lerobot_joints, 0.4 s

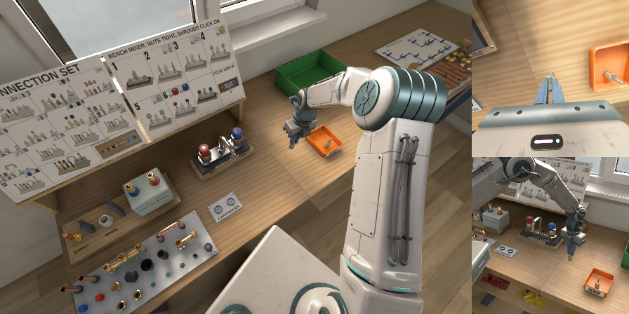R joints -31 52 10 87 -11 42 -18, 519 358 96, 0 0 -100, 90 -44 -1, 7. Torso joints 589. Base. Head 41 58. Camera -24 196 797, 40 35 -85, 66 -75 0
{"j1.pos": -31.3, "j2.pos": 52.2, "j3.pos": 9.9, "j4.pos": 86.8, "j5.pos": -11.2, "j6.pos": 42.0, "j7.pos": -17.9, "grip.pos": 6, "t1.pos": 588.6, "forward.pos": 0.0, "left.pos": 0.0, "turn_left.pos": 0.0, "pan.pos": 41.1, "tilt.pos": 58.0}

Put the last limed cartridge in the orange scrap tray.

{"j1.pos": -25.1, "j2.pos": 60.3, "j3.pos": 8.8, "j4.pos": 68.9, "j5.pos": -9.9, "j6.pos": 51.1, "j7.pos": -21.3, "grip.pos": 0, "t1.pos": 588.6, "forward.pos": 0.0, "left.pos": 0.0, "turn_left.pos": 0.0, "pan.pos": 41.0, "tilt.pos": 57.9}
